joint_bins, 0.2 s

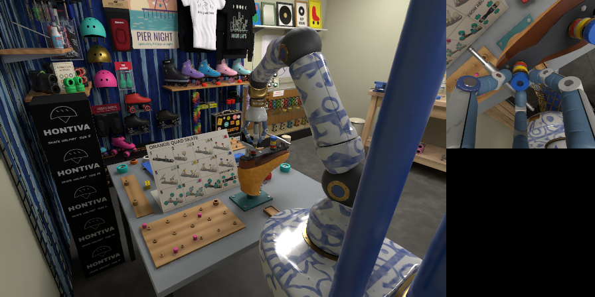R joints -11 26 -31 94 15 64 132, 521 -101 1058, 0 1 -100, -92 -40 0, 29, tips 0 -23 147, 18 11 146, -19 11 145. Torso joints 570. Base. Camera -185 500 1424, 77 -49 -40, -53 -85 0

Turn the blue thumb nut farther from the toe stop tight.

140 125 145 128 118 127 49 56 128 128 128 129 128 129 127 128 128 128 128 128 128
